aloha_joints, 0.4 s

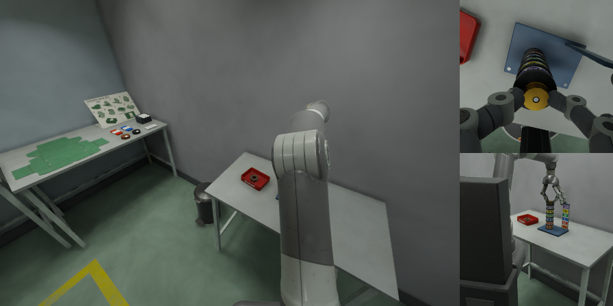R joints -12 35 -43 74 -7 94 49, 653 -164 1028, -1 -3 -100, -29 -96 3, 25, tips 0 -25 175, 30 95 176, 0 22 177, -30 95 177. Torso joints 657. Base. Camera 28 160 1544, 82 4 -58, 4 -100 0
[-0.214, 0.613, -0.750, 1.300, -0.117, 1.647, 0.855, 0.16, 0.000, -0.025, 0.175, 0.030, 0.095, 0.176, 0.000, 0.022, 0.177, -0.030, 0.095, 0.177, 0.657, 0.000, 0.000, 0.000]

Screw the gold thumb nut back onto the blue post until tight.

[-0.311, 0.717, -0.989, 1.268, 0.010, 1.770, 1.581, 0.06, 0.000, -0.005, 0.167, 0.030, 0.095, 0.177, 0.000, -0.009, 0.163, -0.030, 0.094, 0.177, 0.657, 0.000, 0.000, 0.000]
